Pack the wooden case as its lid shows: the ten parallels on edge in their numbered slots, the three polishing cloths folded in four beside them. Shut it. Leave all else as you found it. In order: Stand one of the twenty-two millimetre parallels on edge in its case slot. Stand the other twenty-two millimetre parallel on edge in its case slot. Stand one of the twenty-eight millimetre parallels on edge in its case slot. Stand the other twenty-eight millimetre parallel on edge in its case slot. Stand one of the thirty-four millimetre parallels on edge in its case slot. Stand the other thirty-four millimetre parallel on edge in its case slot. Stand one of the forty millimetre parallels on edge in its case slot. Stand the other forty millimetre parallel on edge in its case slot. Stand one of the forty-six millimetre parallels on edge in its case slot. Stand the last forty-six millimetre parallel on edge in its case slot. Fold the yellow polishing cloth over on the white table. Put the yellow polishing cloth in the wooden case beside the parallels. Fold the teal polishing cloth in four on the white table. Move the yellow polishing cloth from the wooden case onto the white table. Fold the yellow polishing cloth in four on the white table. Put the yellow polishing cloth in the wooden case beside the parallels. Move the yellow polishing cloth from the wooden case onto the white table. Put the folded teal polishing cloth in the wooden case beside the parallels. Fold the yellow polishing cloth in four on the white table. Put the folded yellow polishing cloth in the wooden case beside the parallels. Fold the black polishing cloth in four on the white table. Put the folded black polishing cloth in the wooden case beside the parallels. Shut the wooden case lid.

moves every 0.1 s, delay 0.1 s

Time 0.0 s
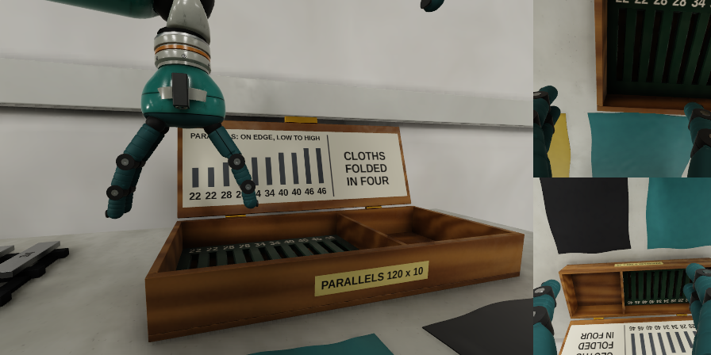C506 R553466303501600500403501475126t500425646i512574647m488574647e610418256 L476514315500600500597500524126t500575645i512426647m488426647e413458275 E487506

hold
E509504
E532513
E564526
E597539
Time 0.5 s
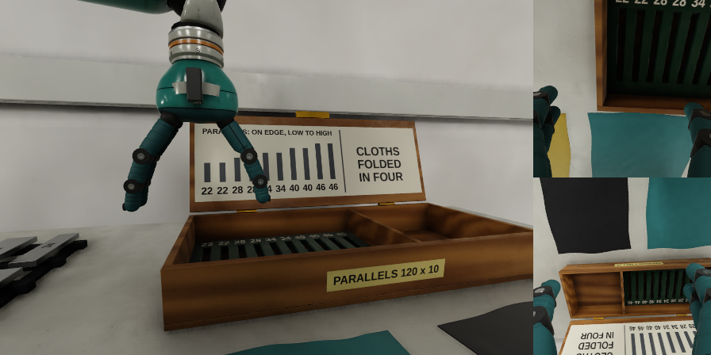C507 R556465301501600500402501479126t500425646i512574647m488574647e611417251 L479513315500600500598500520126t500575645i512426647m488426647e415458279 E491508

E622550
E637556
E638556
E625551
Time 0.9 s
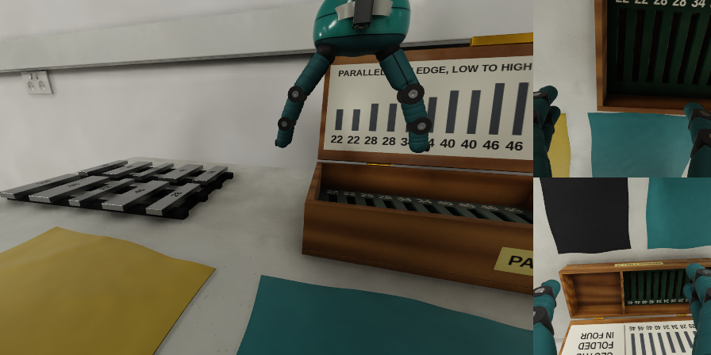C518 R585464264501600500404501528126t500425646i512574647m488574647e610416194 L524512314500600500596500471126t500575645i512426647m488426647e450456312 E521520

E599540
E564526
hold
hold
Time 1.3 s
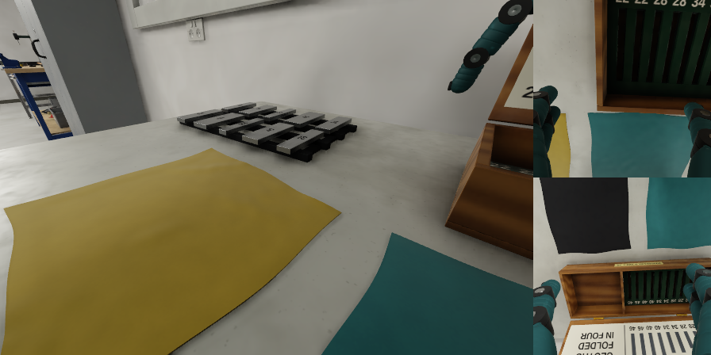C529 R592457222501600500427501568126t500425646i512574647m488574647e583409148 L561505293500600500572500431126t500575645i512426647m488426647e494449326 E544529

hold
hold
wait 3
B500502500
B500508500
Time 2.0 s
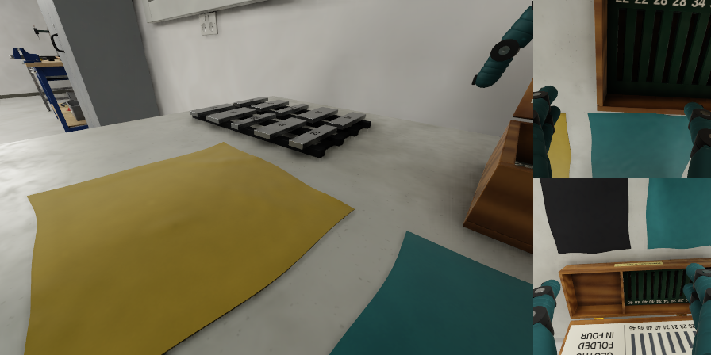C530 R594457220501600500429501571126t500425646i512574647m488574647e582409147 L564505293500600500570500429126t500575645i512426647m488426647e499450327 E546530

B500515500
B500521500
B500526499
B500530499
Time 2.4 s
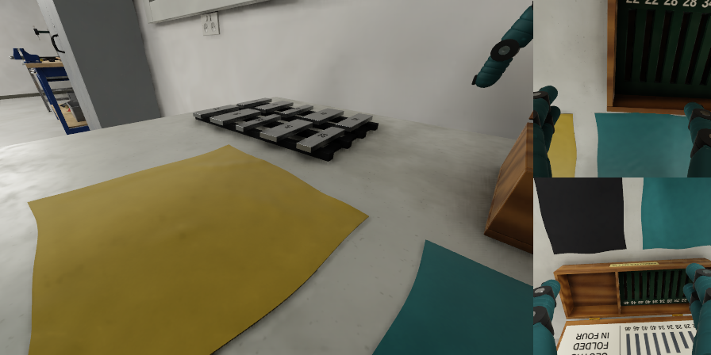C530 R589456221501600500430501572126t500425646i512574647m488574647e577408148 L561504294500600500569500428126t500575645i512426647m488426647e496448329 E546530

B500532499
B500534500
B500534500
B500531500
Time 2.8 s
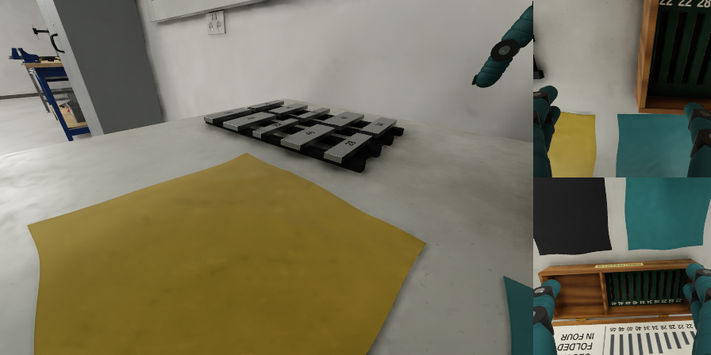C530 R594460219501600500429501571126t500425646i512574647m488574647e582412146 L565508292500600500570500429126t500575645i512426647m488426647e499453326 E546530

B500527499
B500522499
B500517500
B500510500
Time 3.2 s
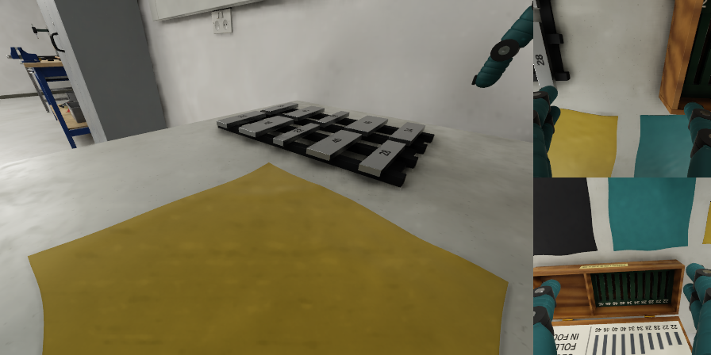C530 R591455220501600499430501571126t500425646i512574647m488574647e579407147 L562502293500600500570500428126t500575645i512426647m488426647e497447327 E546530

hold
hold
hold
hold
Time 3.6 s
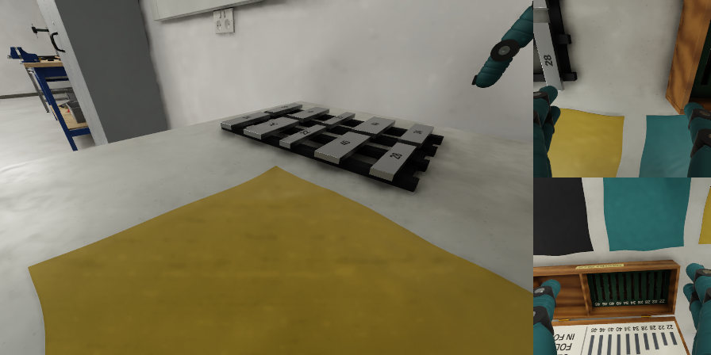C530 R594459221501600500430501571126t500425646i512574647m488574647e582411148 L566507295500600500569500428126t500575645i512426647m488426647e500451329 E546530

hold
hold
hold
hold
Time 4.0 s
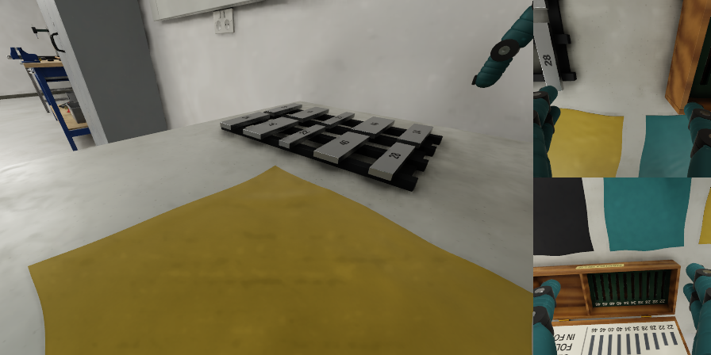C530 R592456219501600500430501572126t500425646i512574647m488574647e579408146 L563503292500600500569500428126t500575645i512426647m488426647e498448327 E546530

E490496
E465487
E432473
E400461
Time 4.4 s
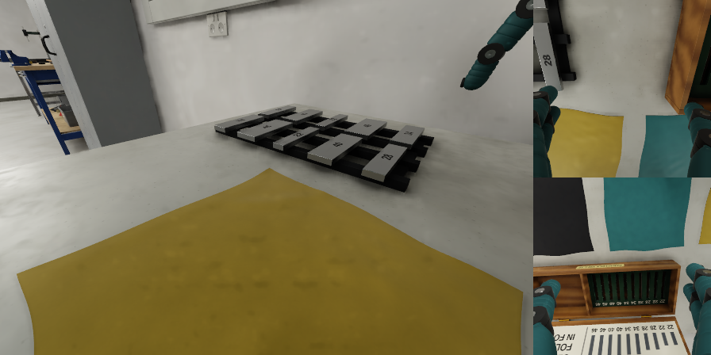C530 R592456221501600500429501570126t500425646i512574647m488574647e581408148 L562504294500600500571500429126t500575645i512426647m488426647e496448327 E543529

E380453
E376451
E389456
E417468
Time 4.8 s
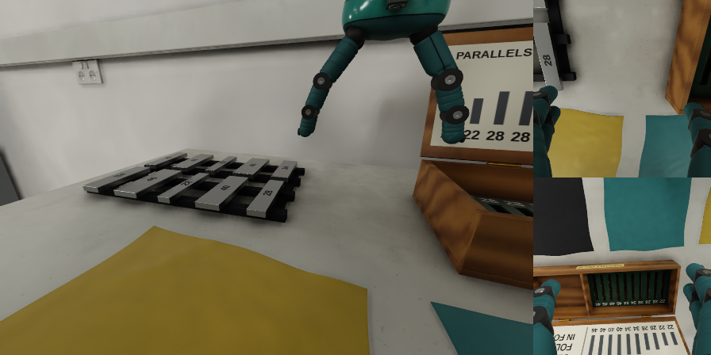C521 R589461259501600500406501535126t500425646i512574647m488574647e609413188 L533509314500600500593500464126t500575645i512426647m488426647e459453318 E517518

hold
hold
hold
hold
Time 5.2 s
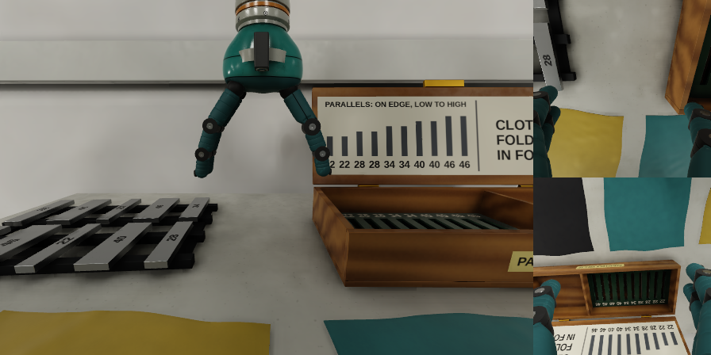C512 R571463286501600500400501502126t500425646i512574647m488574647e613415225 L499511318500600500600500497126t500575645i512426647m488426647e429455297 E500512

hold
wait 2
L499500500
L496500500t500497500i500503500m500503500
L490501500t500492503i500506502m500506502
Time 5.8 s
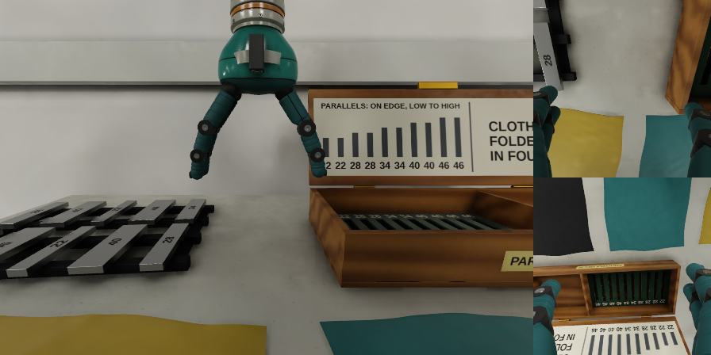C512 R570463287501600500400501500126t500425646i512574647m488574647e613415227 L498511318500600500600500499126t500575645i512426647m488426647e427455296 E500512

L484502501500499500500t500497500i500503500m500503500
L478502501t500496500i500504500m500504500
L473502501500499500500
L472503501500499500500t500498499i500503499m500503499
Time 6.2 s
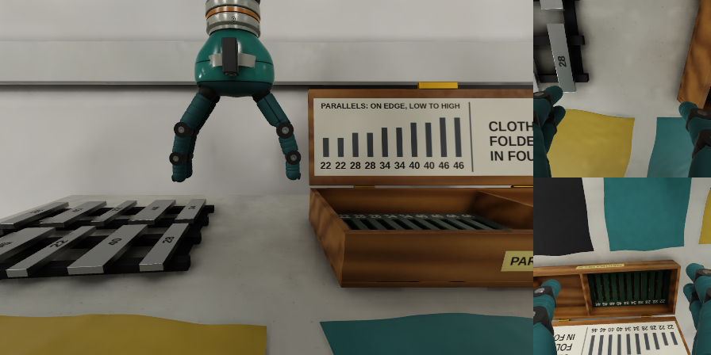C512 R570463287501600500400501500126t500425646i512574647m488574647e613415227 L490512319500600500600500500121t500569646i512432647m488432647e421456295 E500512

L472503502500499500500t500494499i500503499m500503499
L472503502500499500500t500495500i500504500m500504500
L472502501500499500500t500494500i500508500m500508500
L472502501t500492500i500505500m500505500
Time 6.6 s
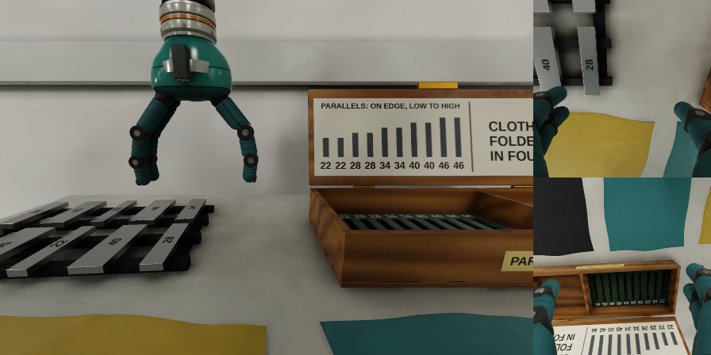C512 R570463287501600500400501500126t500425646i512574647m488574647e613415227 L478513319500600500600500501111t500564646i512436647m488436647e410457291 E500512

L472503501500499500500t500492500i500508500m500508500
L472503501t500493500
L472503501500499500500t500494500i500508500m500508500
L472502502t500494500i500505500m500505500
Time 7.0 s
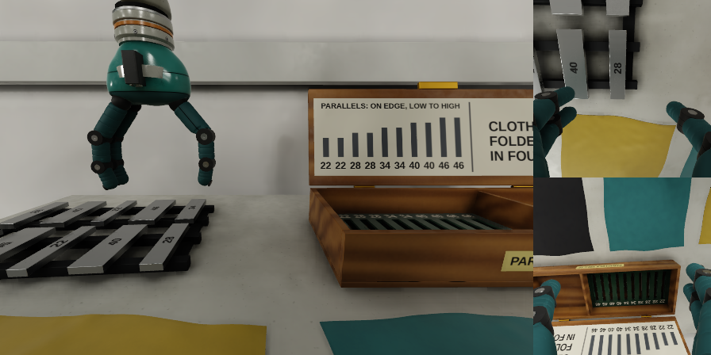C512 R570463287501600500400501500126t500425646i512574647m488574647e613415227 L465514320500600500600500502094t500555646i512444647m488444647e400458286 E500512

L473503501500499500500t500494500i500508500m500508500
L472503501500498500500t500494500i500505500m500505500
L472503501t500494500i500508500m500508500e484497486
L472502502t500494500i500505500m500505500
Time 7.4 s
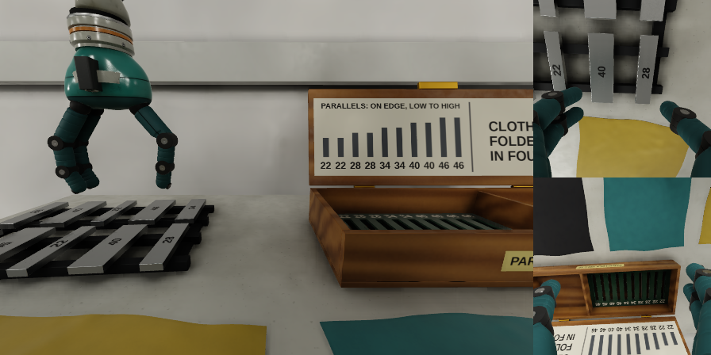C512 R570463287501600500400501500126t500425646i512574647m488574647e613415227 L453515320500600500600499505080t500548646i512452647m488452647e391458281 E500512

L472502501500499501500t500494500i500508500m500508500
L471504501t500494500i500505500m500505500
L472504501500499500500t500494500i500508500m500508500
L474506501i500505500m500505500
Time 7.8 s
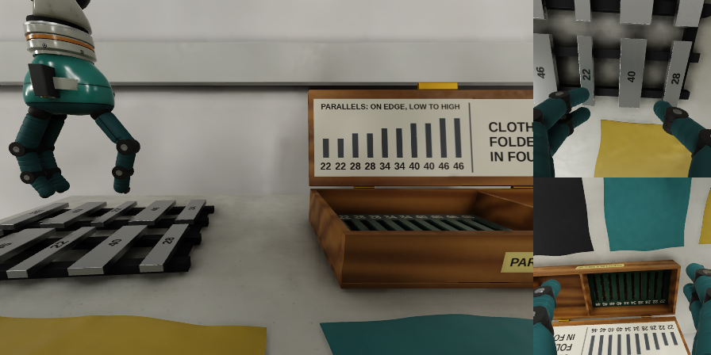C512 R570463287501600500400501500126t500425646i512574647m488574647e613415227 L441517321500600500600500506065t500541646i512459647m488459647e385458274 E500512

L476509501500499500500t500495500i500505500m500505500
L478514501t500495500i500505500m500505500
L481518501t500495500i500505500m500505500
L485517500t500495500i500505500m500505500
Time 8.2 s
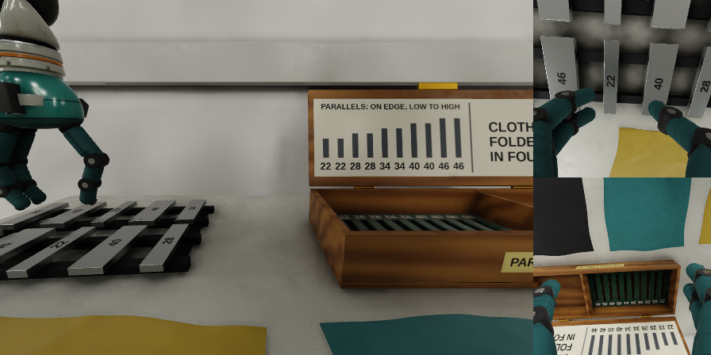C512 R570463287501600500400501500126t500425646i512574647m488574647e613415227 L431522321500600500600500507054t500535646i512465647m488465647e379459269 E500512

L488515500t500495500i500505500m500505500
L493510500t500493498i500505499m500505499
L496505500t500484495i500512497m500512497
Lt500500499i500501500m500501500
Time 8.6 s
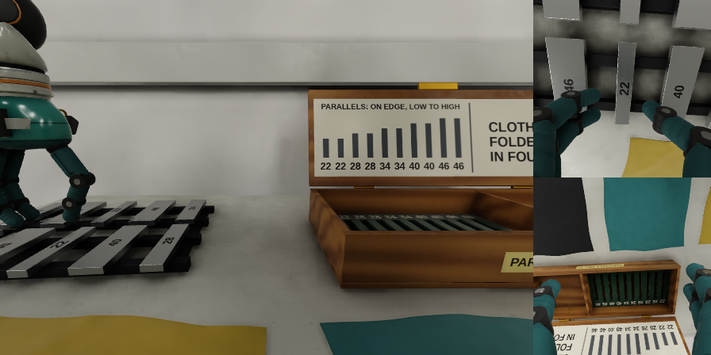C512 R570463287501600500400501500126t500425646i512574647m488574647e613415227 L426527321500600500600500507041t500529645i512471646m488471646e377461266 E500512

Lt500504501
hold
hold
hold
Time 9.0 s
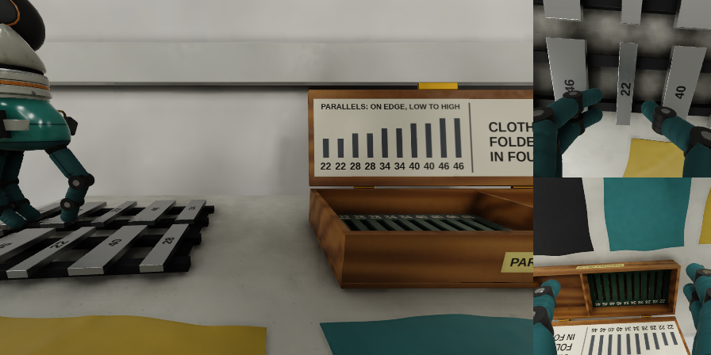C512 R570463287501600500400501500126t500425646i512574647m488574647e613415227 L426527321500600500600500507041t500530645i512471646m488471646e377461266 E500512

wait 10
R500499499501499500500
R501498499
R501497498501498501500
R502496497502497501500
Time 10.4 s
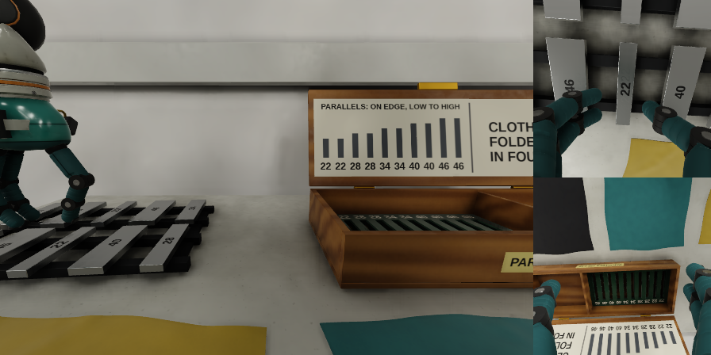C512 R570463287501600501400501499126t500425646i512574647m488574647e614415226 L426527321500600500600500507042t500530645i512471646m488471646e377461266 E500512

R502495497503496500500e504502493
R502494496504496501500e503502491
R502494495504495501500e505503491
R502494495504494501500e507505491
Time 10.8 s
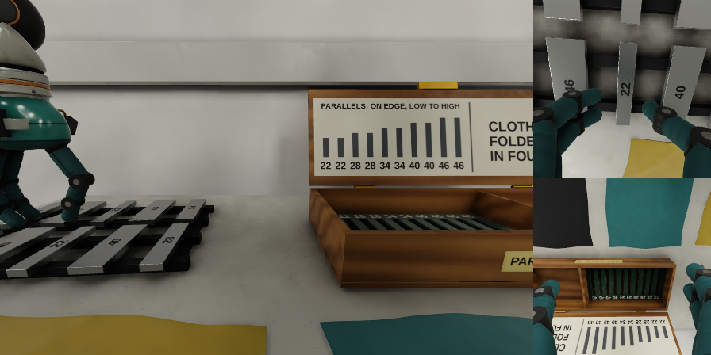C512 R571460285499600506400499493126t500425646i512574647m488574647e616416223 L426527321500600500600500507042t500530645i512471646m488471646e377461266 E500512

R502493494505493501500e507505491
R502493494505492501500e508507491
R502492493506491501500e509508490
R502493492506491501500e510510491
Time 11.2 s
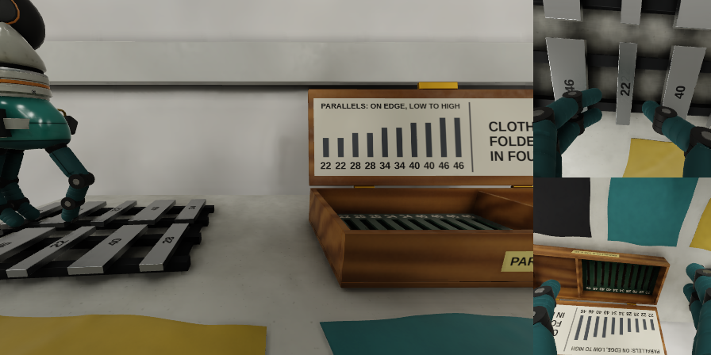C512 R572457283496599513402499482126t500425646i512574647m488574647e619419219 L426527321500600500600500507042t500530645i512471646m488471646e377461266 E500512

R501492492507490501500e510510491
R500493492507489500500e510511492
R500493492507488500500e510512494
R499493492508487500500e510513495
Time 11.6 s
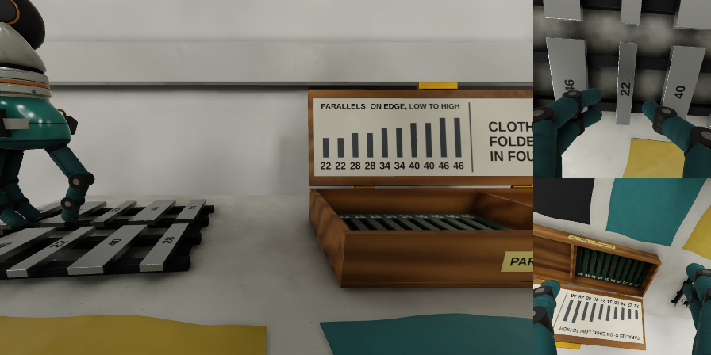C512 R572454279493597523406501466126t500425646i512574647m488574647e624424215 L426527321500600500600500507042t500530645i512471646m488471646e377461266 E500512

R498493492509486499500e510514496
R496494492509486499500e509514499
R495494492509485499500e509515501
R494494492509484498500e509514502 Le501496500
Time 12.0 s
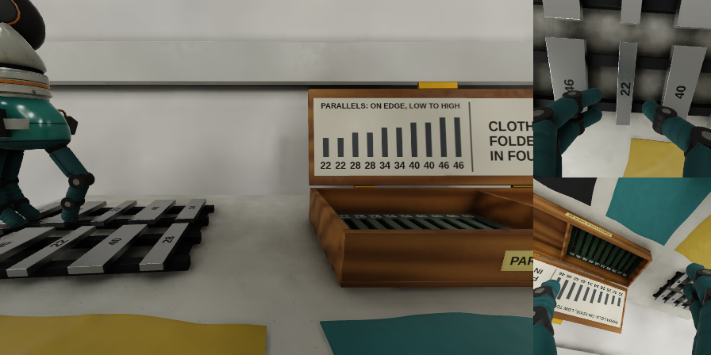C512 R571450276487593534415507447126t500425646i512574647m488574647e628430214 L426527321500600500600500507042t500530645i512471646m488471646e377461266 E500512

R493495492510483497500e508514505
R492495492511482496500e507513507
R490495493511482495500e506512510
R489494493511482495500e505511512
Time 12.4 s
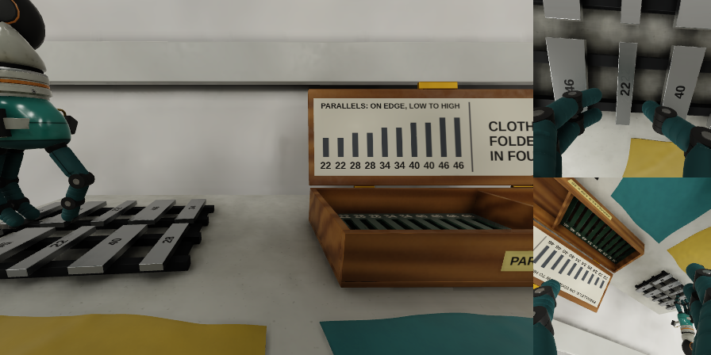C512 R567448273482588544433521429126t500425646i512574647m488574647e632437216 L426527321500600500600500507042t500530645i512471646m488471646e377460266 E500512

R488495492511482494500
R487495491512481493500e503508514
R486495491513481492500e502507518
R485494492513481491500e500503520
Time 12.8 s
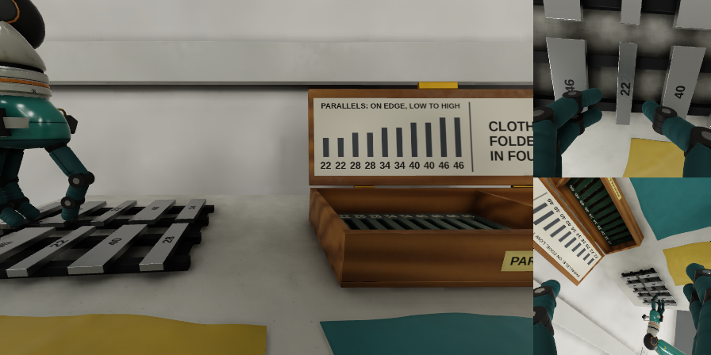C512 R561445270476581553458541419126t500425646i512574647m488574647e634441221 L426527321500600500600500507042t500530645i512471647m488471646e377460266 E500512

R484494492514481490500e497500521
R482492496513481491500e495498525
R480489507507482494500e492497536
R479487524499486500500
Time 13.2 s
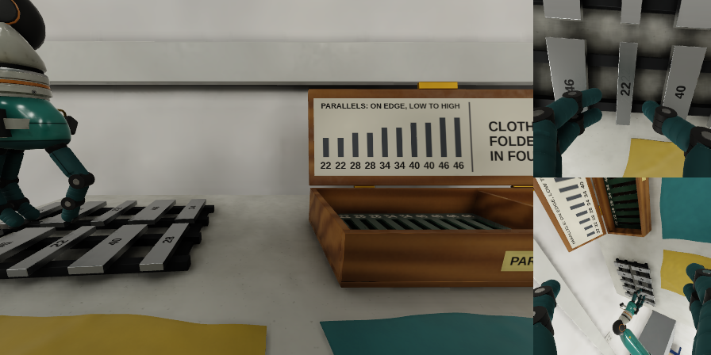C512 R554442268471574561488560421126t500425646i512574647m488574647e633441231 L426527321500600500600500507042t500530645i512471647m488471647e377460266 E500512

R479490539491491504500
R478496546487495505500
R476504547486497503500
R474511546486499501500
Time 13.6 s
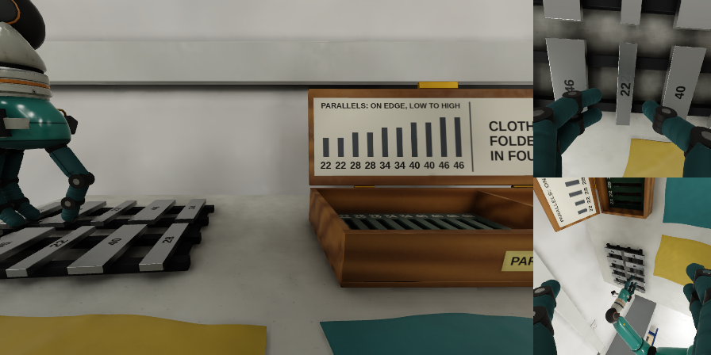C512 R544439285460580545496548412126t500425646i512574647m488574647e625441253 L426527321500600500600500507042t500530645i512471646m488471646e377460266 E500512

R473517545487500500500
R472522543488500498500 L500500500
R471527540488500497500
R470530535489501495500
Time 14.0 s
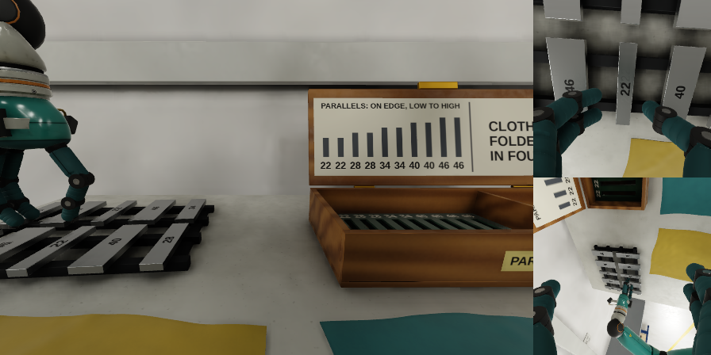C512 R532448304461588527498529404126t500425646i512574647m488574647e612444273 L426527321500600500600500507042t500530645i512471646m488471646e377460266 E500512

R470533531491501494500
R471534527492501493500
R473536523492501492500
R475535519494501492500
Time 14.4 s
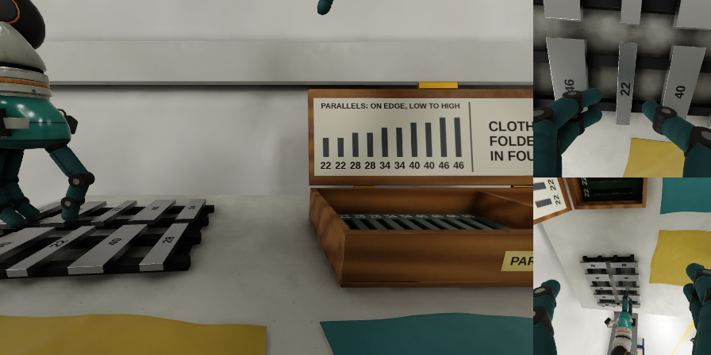C512 R520463317471595513499514401126t500425646i512574647m488574647e596449285 L426527321500600500600500507042t500530645i512471646m488471646e377460266 E500512

R477534515495501491500
R480532512495501491500
R482531510496500492500
R484529508497500493500
